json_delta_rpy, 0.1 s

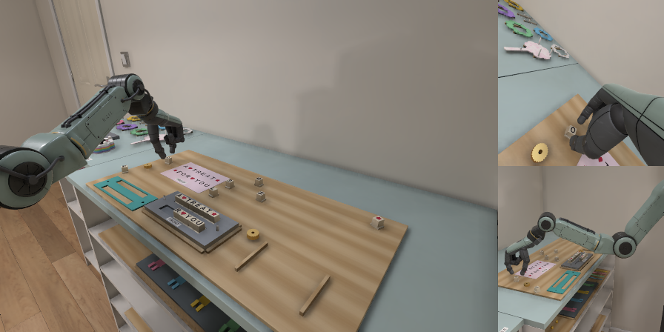R 198 689 916, 2 5 -100, 33 94 6, 14, tips 20 33 149, 21 79 150, 8 53 89, -13 48 79. Base. Camera 558 -117 1220, -9 91 -40, 100 10 -1

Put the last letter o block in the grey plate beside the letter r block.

{"arm": {"position": {"x": -1.6, "y": 1.1, "z": -5.9}}}
